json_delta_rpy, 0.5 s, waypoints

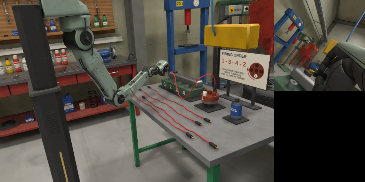R 786 299 171, 69 29 -67, 63 23 74, 2, tips 22 41 128, 24 70 130, 8 54 76, -14 52 67. Base. Camera -150 -1023 575, 42 85 -32, 88 -47 -8

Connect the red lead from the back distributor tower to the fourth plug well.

{"arm": {"position": {"x": 11.8, "y": -54.1, "z": 11.6}, "rotation": {"roll": -14.7, "pitch": -12.1, "yaw": 4.8}, "grip": 0.00, "thumb": {"thumb_x": 3.0, "thumb_y": 24.0, "thumb_z": -13.0}, "index": {"index_x": 5.0, "index_y": -22.0, "index_z": -14.0}, "middle": {"middle_x": 0.0, "middle_y": -0.8, "middle_z": 0.5}, "ring": {"ring_x": 0.0, "ring_y": 0.0, "ring_z": -0.1}}, "base": {"forward": 0.1, "left": 0.0, "turn_left": 0.0}}
